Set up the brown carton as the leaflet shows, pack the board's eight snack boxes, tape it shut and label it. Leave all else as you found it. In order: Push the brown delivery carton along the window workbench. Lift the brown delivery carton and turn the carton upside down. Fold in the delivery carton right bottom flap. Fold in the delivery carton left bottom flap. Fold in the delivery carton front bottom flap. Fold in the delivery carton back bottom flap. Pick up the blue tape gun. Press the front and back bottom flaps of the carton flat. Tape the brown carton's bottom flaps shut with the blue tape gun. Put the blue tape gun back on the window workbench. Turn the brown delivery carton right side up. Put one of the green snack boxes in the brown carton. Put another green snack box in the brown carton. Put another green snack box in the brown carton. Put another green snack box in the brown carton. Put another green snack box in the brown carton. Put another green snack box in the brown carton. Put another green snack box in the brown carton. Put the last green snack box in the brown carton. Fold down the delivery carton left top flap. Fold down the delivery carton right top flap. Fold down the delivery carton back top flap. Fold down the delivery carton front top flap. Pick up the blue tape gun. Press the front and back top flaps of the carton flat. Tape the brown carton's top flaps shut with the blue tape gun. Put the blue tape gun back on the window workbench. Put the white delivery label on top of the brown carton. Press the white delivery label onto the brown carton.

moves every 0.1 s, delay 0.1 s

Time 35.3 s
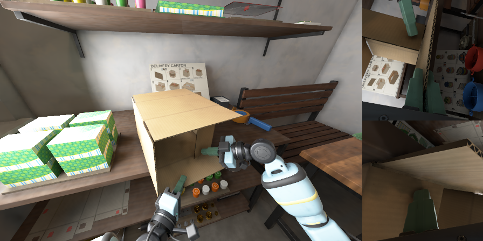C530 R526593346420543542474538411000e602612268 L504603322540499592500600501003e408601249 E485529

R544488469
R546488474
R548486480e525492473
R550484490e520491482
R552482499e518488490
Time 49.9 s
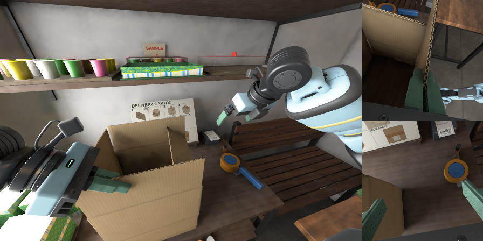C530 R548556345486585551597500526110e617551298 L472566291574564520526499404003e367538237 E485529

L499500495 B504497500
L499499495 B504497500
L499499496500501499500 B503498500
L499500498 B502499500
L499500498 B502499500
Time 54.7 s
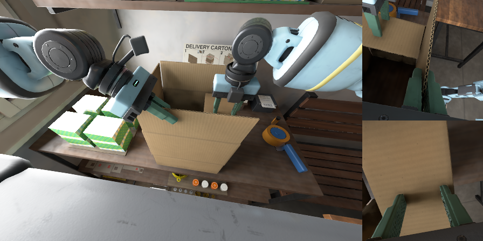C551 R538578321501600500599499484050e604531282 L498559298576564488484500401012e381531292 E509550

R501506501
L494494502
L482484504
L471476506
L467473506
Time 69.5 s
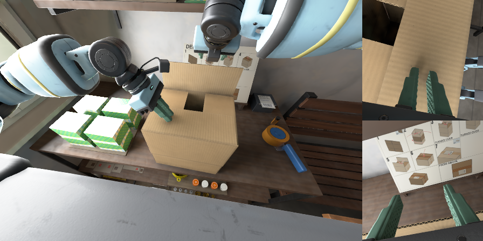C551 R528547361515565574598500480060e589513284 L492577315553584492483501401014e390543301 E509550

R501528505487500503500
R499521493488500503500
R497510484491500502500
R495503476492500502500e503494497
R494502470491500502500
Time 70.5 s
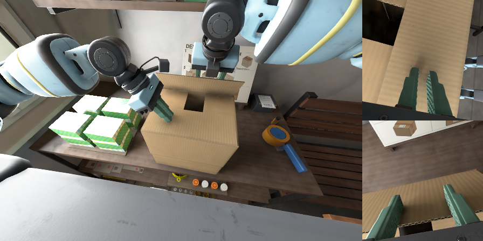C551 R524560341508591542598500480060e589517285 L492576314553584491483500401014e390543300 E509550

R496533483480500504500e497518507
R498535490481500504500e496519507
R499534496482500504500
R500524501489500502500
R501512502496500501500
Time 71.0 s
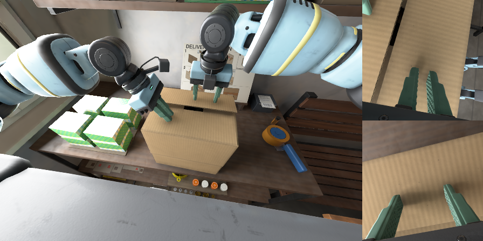C551 R522575334502600510598500480060e588526289 L492576315553584492483501401014e390543301 E509550

hold
hold
hold
R501488503 L499494499
R502472503 L498480498
R505462504 L495468494
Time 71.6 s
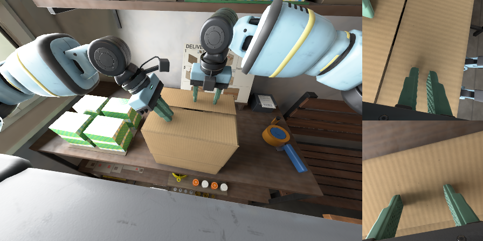C551 R523574334502600508598500480060e587527289 L492575315553585491483500401014e390543300 E509550

R509461504 L490465490
R513458504e500478493 L487464488e492480492
R519457501e505477491 L487464487
R532466489499499500500e522485487 L487465486
R545477476499498499500e540486477 L488468486e496491495
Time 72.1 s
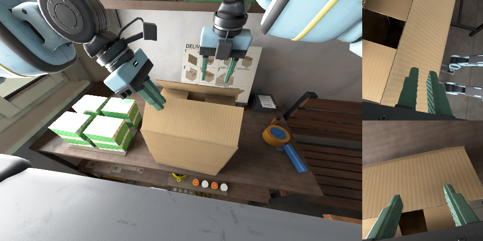C551 R528552335502600509598500480060e588516285 L487557310552585492484500401014e387534297 E509550

R552485468499498499500e549486469 L494480491e497491496
R554489464498498500500e550493466 L498494497e499495498
R555492464498497500500e549499463
R556496466498497500500e546498458
R556503469498497499500e543504457
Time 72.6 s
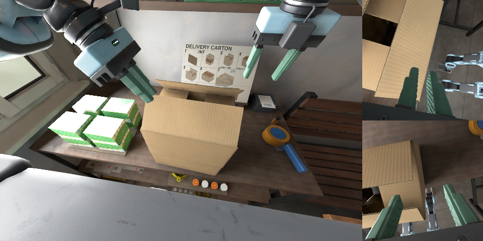C551 R555543319502600507599500485060e612512269 L484548306552585491484500401014e385530296 E509550

R557511473498497499500
R556524481498497500500
R553535488498498500500
R547544495499498500500
R542549501499497499500 L500500500
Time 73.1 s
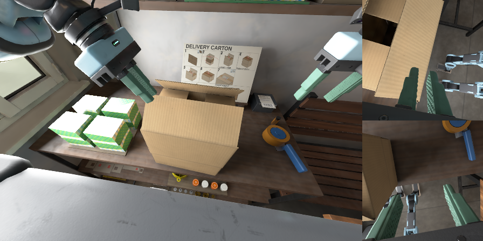C551 R585552306501600505599499490060e632521248 L484548306552585491484500401014e385530296 E509550

R539552505498497499500e514524481
R537553506499497500500e510520484
R536554507499498500500
R536554507499498500500
R536553507499497500500
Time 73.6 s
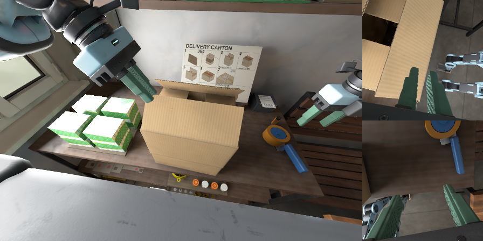C551 R606580308501600502600499495060e639534238 L484548306552585491483500401014e385530295 E509550

R537554507499497500500
R537554507500497500500
R536553507500497500500
R536553507500498500500
R533550507500498500500
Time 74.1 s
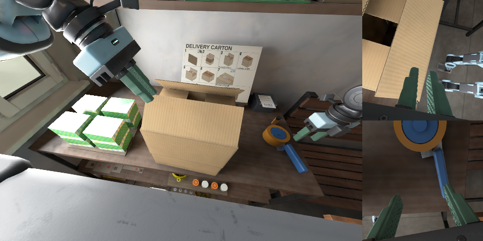C551 R625609311500600500600500501060e641544236 L484548306552585491484500401014e385530295 E509550

R521531504
R507510502
hold
hold
hold
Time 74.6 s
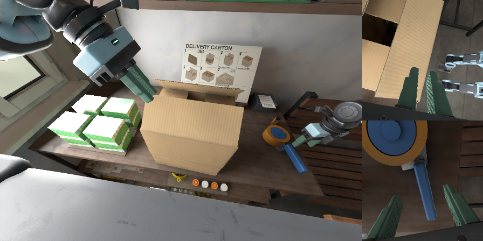C551 R635622313500600500600500503060e640548238 L484548306552585491483500401014e385530296 E509550

R500501501
hold
Re500505499
Re500511498
Re500514497
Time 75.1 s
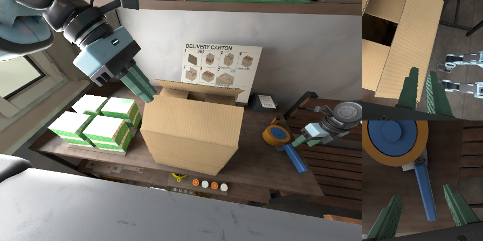C551 R635622313500600500600500503060e640549238 L484548306552585491483500401014e385530295 E509550

Re499514498
Re499513498
Re499513499
Re498515499
Re498514499
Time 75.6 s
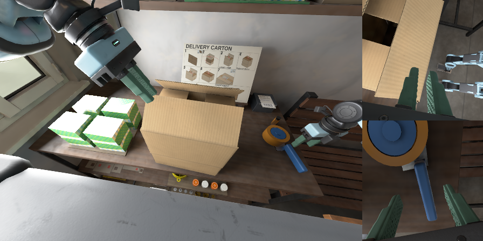C551 R635623313500600500600500502060e640556237 L484548306552585491483500401014e385530296 E509550

Re498513499
Re497516500
Re496516500
R500500500e496516500
Re495517501
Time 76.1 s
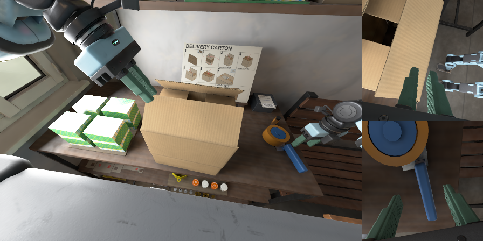C551 R635623314500600500600500502060e638565236 L484548306552585491483500401014e385530296 E509550

Re495516501
Re494517501
Re493519502
R499500500e491520503
Re490519503
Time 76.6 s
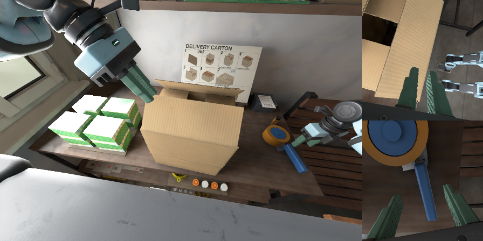C551 R635622313500600500600500502060e635574236 L484548306552585491483500401014e385530296 E509550

Re489519504
Re489519505
hold
hold
hold
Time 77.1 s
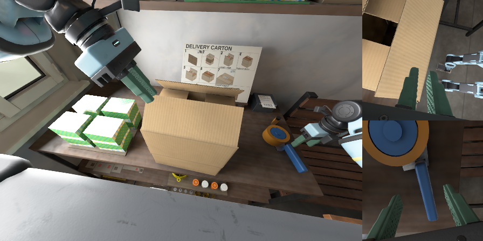C551 R635623313500600500600500502060e630583238 L484548306552585491483500401014e385530296 E509550

hold
R501518501500500500510
R502535502
R501540502
R501533502
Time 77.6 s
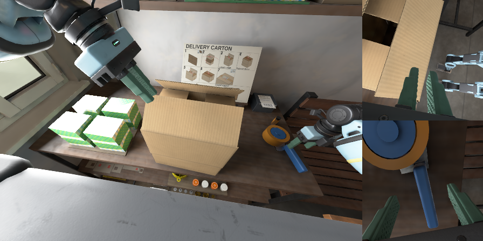C551 R635630314500600500600500502070e629585238 L484548306552585491483500401014e385530296 E509550

R500529501
R500525500
R500515500
R500505500
hold
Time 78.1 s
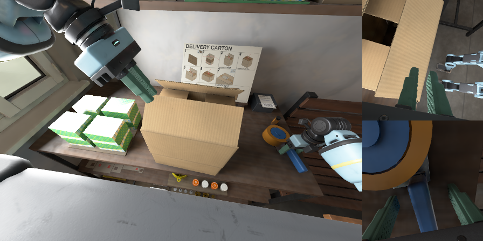C551 R635644314500600500600500502070e626590238 L484548306552585491483500401014e385530296 E509550

hold
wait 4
R500499499
hold
R500500500
hold
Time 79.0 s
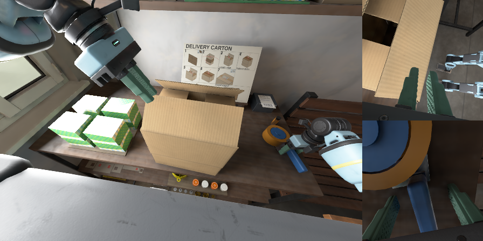C551 R635644314500600500600500502070e626590237 L484548306552585491483500401014e385530296 E509550

R500500501500501500460
R500500500500501500460
R500500500500500500460
R500500500500500500460
R500500500500500500467
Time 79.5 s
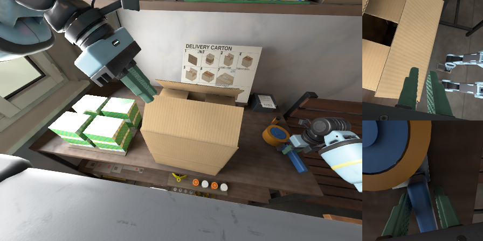C551 R635644314500600500600500502026e626590237 L484548306552585491483500401014e385530296 E509550

hold
hold
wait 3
R500482500
R500463500500499500500
R499449500504496499500
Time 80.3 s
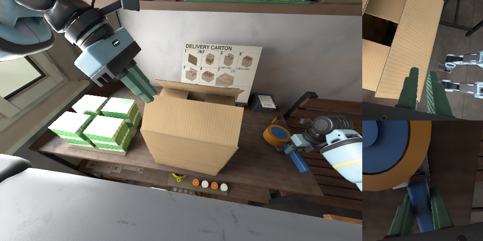C551 R635640314500600499600500502022e626589237 L484548306552585491483500401014e385530295 E509550

R497444497508493498500
R496442495512488496500
R495443493514485494500
R494444492515483494500
R494443492515483493500
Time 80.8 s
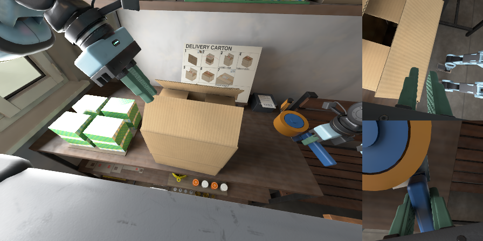C551 R633611311506598517597490521022e634580230 L484548306552585491483500401014e385530296 E509550

R494442493515483493500e513477475
R493443493515483492500e511478476
R494442493515483491500e511474475
R493442492515484491500e509474475
R493441492515484491500e506481479
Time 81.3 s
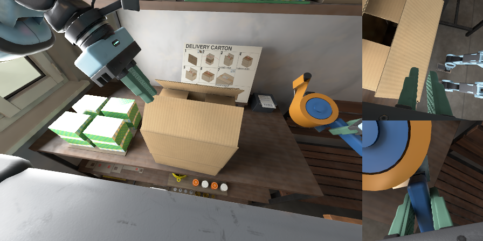C551 R630581307512589545583466545022e641567216 L484548306552585491483500401014e385530295 E509550

R493442492515484490500
R493443492515485489500
R494445493514487490500
R496466495509492494500
hold
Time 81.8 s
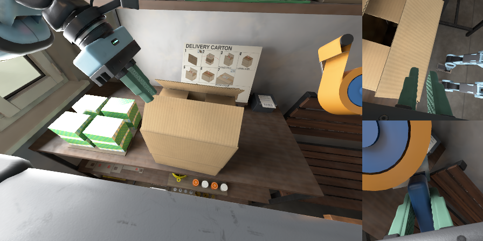C551 R626551302512572569560440553022e643561209 L484548306552585491483500401014e385530295 E509550

hold
R500499501
R500498500
hold
R500499499501500502500
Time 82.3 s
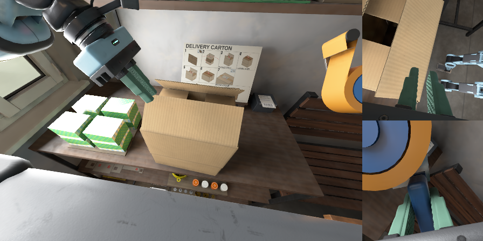C551 R626550302512571569559439553022e643560209 L484548306552585491483500401014e385530295 E509550

B499501500
B497505499
B494510499
B491516499
B488521498
